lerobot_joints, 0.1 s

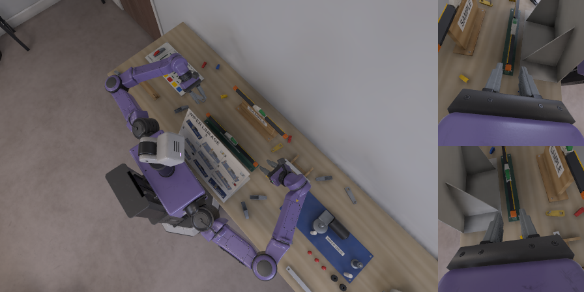R joints 111 78 79 112 113 90 -92, 431 -214 961, -8 72 -69, 99 10 0, 36. L joints 125 98 69 124 107 92 -83, 381 258 960, 7 -74 -67, -99 -10 1, 36. Torso joints 614. Base. Camera 107 -314 2102, 17 26 -95, 81 -58 -1
{"right_j1.pos": 111.2, "right_j2.pos": 78.1, "right_j3.pos": 79.1, "right_j4.pos": 111.5, "right_j5.pos": 112.7, "right_j6.pos": 90.5, "right_j7.pos": -91.6, "right_grip.pos": 39, "left_j1.pos": 125.4, "left_j2.pos": 97.6, "left_j3.pos": 69.2, "left_j4.pos": 124.1, "left_j5.pos": 106.5, "left_j6.pos": 91.8, "left_j7.pos": -82.8, "left_grip.pos": 39, "t1.pos": 614.5, "forward.pos": 0.0, "left.pos": 0.0, "turn_left.pos": 0.0}

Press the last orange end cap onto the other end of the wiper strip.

{"done": true}
